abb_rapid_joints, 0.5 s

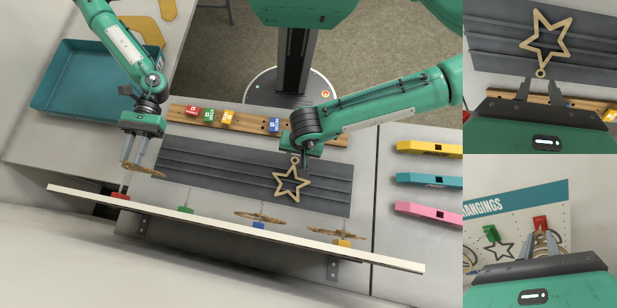R joints 101 67 -112 117 -12 -51 -74, 704 -345 266, 100 1 1, 1 -100 -1, 26. L joints 108 22 -118 101 103 -67 -110, 559 63 75, 0 0 -100, -5 -100 0, 38. Torso joints 618. Base. Camera 822 23 837, -29 -20 -94, -21 97 -14
T_ROB_R: MoveAbsJ [101.3,66.6,-111.7,117.3,-12.0,-50.9,-73.6], vmax, fine, tool0;
T_ROB_R: g_MoveTo 25.7;
T_ROB_L: MoveAbsJ [107.8,22.4,-117.5,101.3,103.1,-66.9,-110.5], vmax, fine, tool0;
T_ROB_L: g_MoveTo 37.6;
Set_torso [617.5];
Set_base [0.0,0.0,0.0];

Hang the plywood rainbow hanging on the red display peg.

T_ROB_R: MoveAbsJ [100.6,61.4,-111.5,108.3,-12.7,-46.6,-71.4], vmax, fine, tool0;
T_ROB_R: g_MoveTo 0.0;
T_ROB_L: MoveAbsJ [107.7,22.3,-117.6,101.2,103.0,-66.9,-110.4], vmax, fine, tool0;
Set_torso [619.0];
Set_base [0.1,0.1,0.0];
